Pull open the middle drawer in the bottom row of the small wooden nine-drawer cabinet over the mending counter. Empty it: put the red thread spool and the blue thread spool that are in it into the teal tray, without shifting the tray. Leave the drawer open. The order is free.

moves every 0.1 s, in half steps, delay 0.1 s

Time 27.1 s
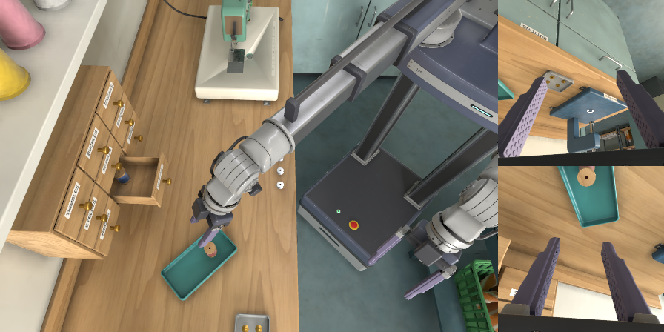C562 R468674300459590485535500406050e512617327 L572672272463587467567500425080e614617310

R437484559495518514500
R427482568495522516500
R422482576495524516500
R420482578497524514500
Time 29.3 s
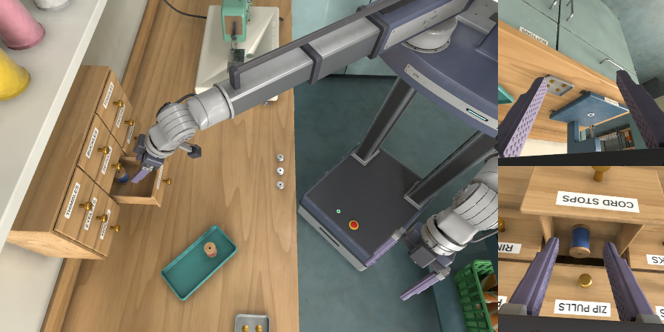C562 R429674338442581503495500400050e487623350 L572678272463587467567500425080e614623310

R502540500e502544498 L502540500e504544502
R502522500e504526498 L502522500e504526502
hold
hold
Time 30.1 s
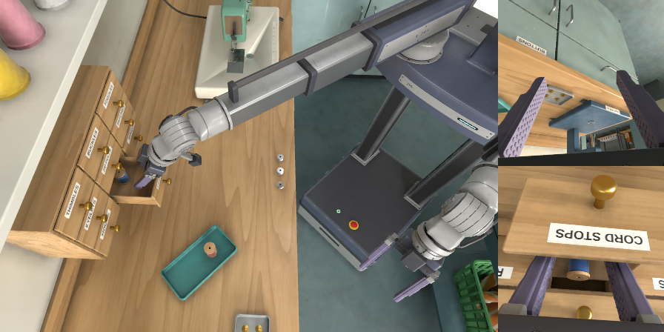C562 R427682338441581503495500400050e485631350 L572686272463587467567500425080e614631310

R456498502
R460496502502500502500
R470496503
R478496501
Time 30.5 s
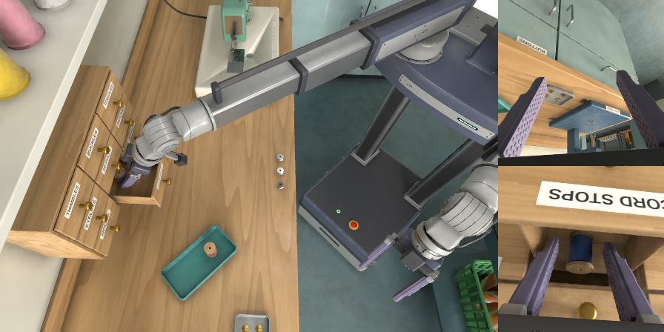C562 R418682339441581503495500400050e477631349 L572686273463587467567500425080e614631310

R488498501
hold
hold
hold
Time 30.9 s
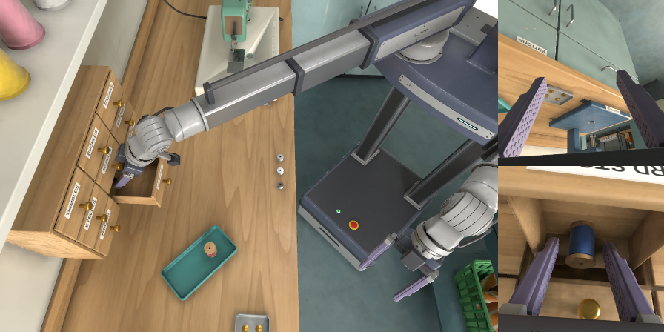C562 R415682339441581503495501400050e474631349 L572686273463587467567500425080e614632310

R502498500500500500460
R502498500500500500460
R502498500500500500460
hold
R502498500500500500460
R502498500500500500460
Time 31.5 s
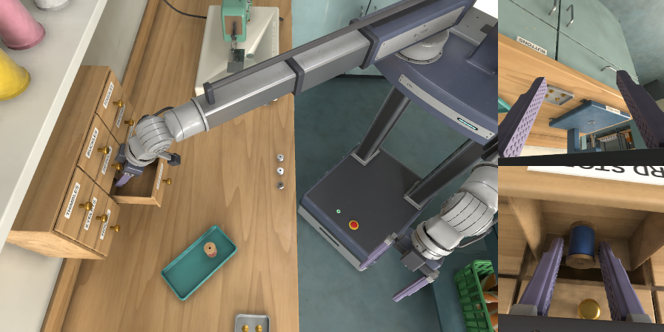C562 R415682339441581503495501400031e474631349 L572686273463587467567500425080e614631310

hold
hold
R506496500500500502500
R516492499500500504500
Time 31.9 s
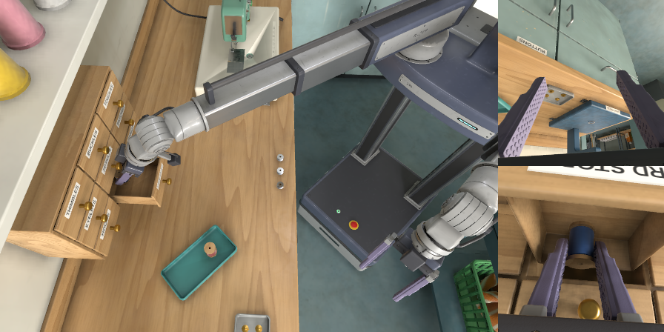C562 R415682339441581503495501400030e474632349 L572686273463587467567500425080e614632310

R530490497500500506500
R544490498500500506500
R546492498
R544496498
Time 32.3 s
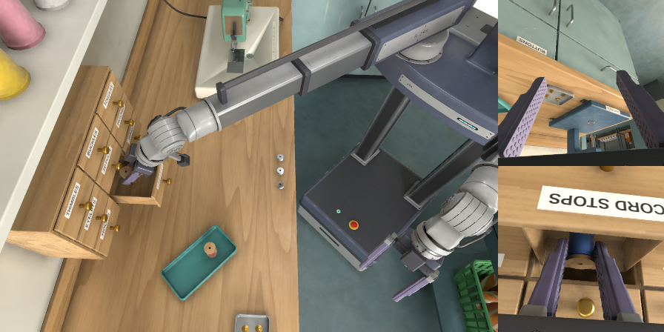C562 R421681338438579503495500400030e480632349 L572686273463587467567500425080e614632310

R536498498
R528498499
R520498501
hold
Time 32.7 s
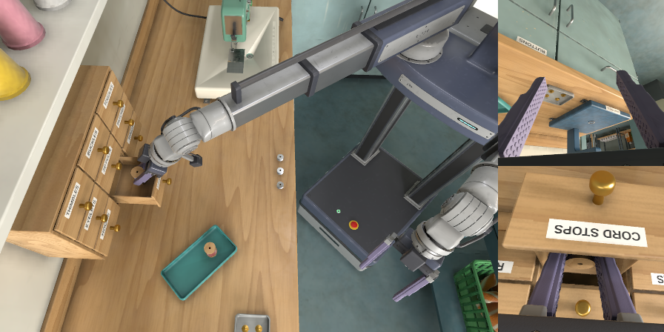C562 R428681338438579503495500400030e488632349 L572686273463587467567500425080e614632310

hold
hold
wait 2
R500492500 L500494500
R500480500e500484498 L500480500e500484500
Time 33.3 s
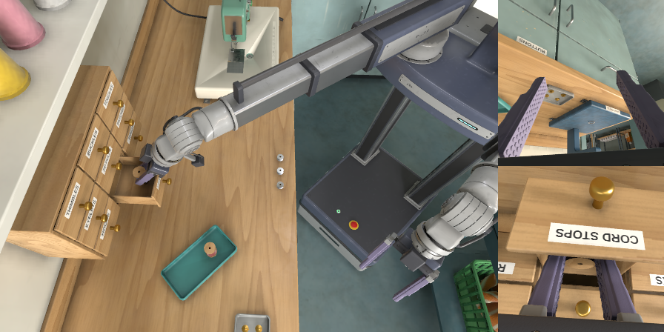C562 R429681338438579503495500400030e489631349 L572686273463587467567500425080e614631310

R502462500e500466498 L502464500e502466500
R502446500e504456500 L502448500e504456502
R502436500e508450500 L502438500e506450504
R502436500e508450500 L502436500e508450506
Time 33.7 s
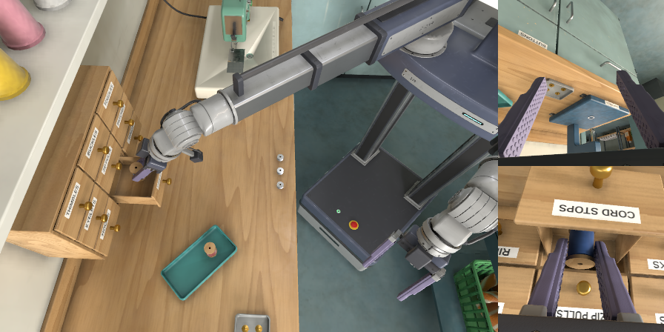C562 R429674338438578503495500400030e489626349 L572679272463586466567500425080e614626310

R502440500e504452500 L502440500e506452504
R502450500e496452500 L500448500e498452498
R500466500e492464500 L500466500e494464496
hold
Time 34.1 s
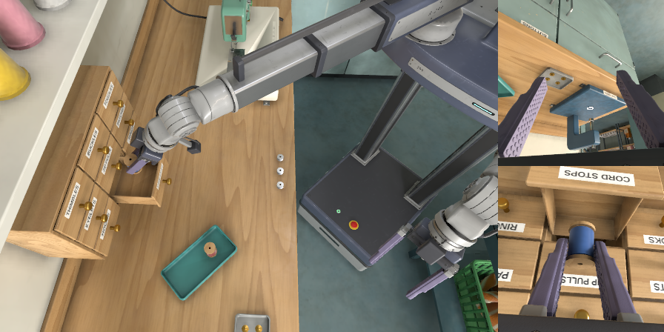C562 R429664338438578503495500400030e489616349 L572669272462586466567500425080e614616310

R500498502
hold
hold
R504498496
R511498481500498500500
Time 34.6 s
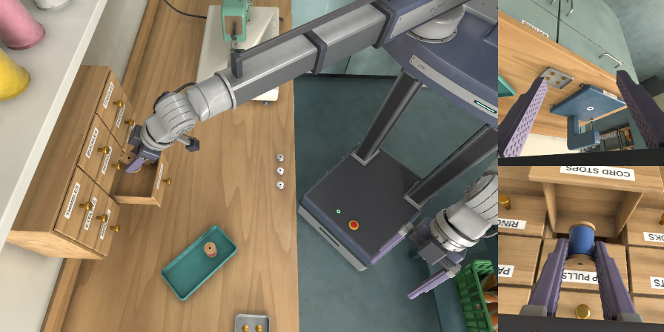C562 R429663338438579503495500400030e489614349 L572668272463587467567500425080e614614310

R522498459500496500500
R533498438500492500500
R544500422500490500500
R551500408500488498500
